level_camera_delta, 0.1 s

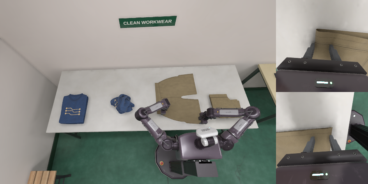R 593 1535 395, -1 100 0, 1 0 -100, 46. L 198 1536 499, 1 100 0, -1 0 100, 46. Base. Camera 1554, -4 90 44, 100 4 0

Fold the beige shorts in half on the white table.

R500502501 L500503499 B500500500
